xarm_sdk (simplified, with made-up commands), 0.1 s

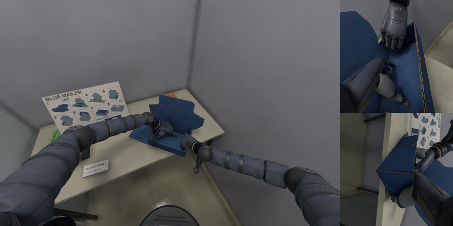R 533 -89 21, 65 -23 -73, 33 94 0, 9, tips 13 33 124, 21 60 124, 4 54 126, -13 55 121, -27 56 109. L 561 44 13, 4 0 -100, -18 98 -1, 74, tips 16 14 122, 16 -105 124, 6 -44 74, -10 -40 66, -22 -39 60. Base. Camera 126 5 704, 69 4 -73, 5 -100 0
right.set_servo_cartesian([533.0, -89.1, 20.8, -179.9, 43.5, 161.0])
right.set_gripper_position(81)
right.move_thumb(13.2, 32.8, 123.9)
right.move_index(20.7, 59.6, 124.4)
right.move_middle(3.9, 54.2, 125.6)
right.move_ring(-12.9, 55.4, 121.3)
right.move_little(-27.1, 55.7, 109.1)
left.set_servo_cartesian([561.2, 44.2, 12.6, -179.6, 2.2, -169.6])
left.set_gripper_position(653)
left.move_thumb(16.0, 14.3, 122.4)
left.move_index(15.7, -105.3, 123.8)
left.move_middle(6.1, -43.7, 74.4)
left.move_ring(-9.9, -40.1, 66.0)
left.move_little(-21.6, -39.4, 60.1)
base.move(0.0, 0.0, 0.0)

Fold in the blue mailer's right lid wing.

right.set_servo_cartesian([533.9, -93.6, 11.0, -179.6, 45.2, 161.4])
right.set_gripper_position(0)
right.move_thumb(15.2, 40.5, 122.2)
right.move_index(20.8, 59.4, 124.4)
right.move_middle(4.1, 52.5, 124.1)
right.move_ring(-12.9, 55.3, 121.2)
right.move_little(-27.0, 55.7, 109.1)
left.set_servo_cartesian([562.4, 45.4, 6.5, -179.8, 2.1, -169.7])
left.set_gripper_position(521)
left.move_thumb(14.0, 10.4, 123.3)
left.move_index(15.4, -105.4, 123.7)
left.move_middle(5.9, -43.4, 74.6)
left.move_ring(-9.9, -40.1, 65.8)
left.move_little(-21.2, -38.8, 60.4)
